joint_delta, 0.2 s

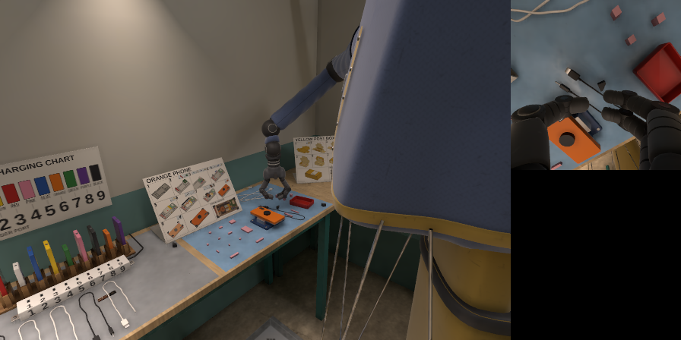R joints 78 80 -117 111 -55 -15 -85, 471 -591 68, -2 0 -100, -93 -37 2, 19, tips 0 -22 159, 15 20 160, -15 20 160. Torso joints 920. Base. Camera 155 648 676, 30 -89 -33, -95 -30 -5

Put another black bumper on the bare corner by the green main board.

R486513494494531491336501t500500501i500500500m500500500 B500500500
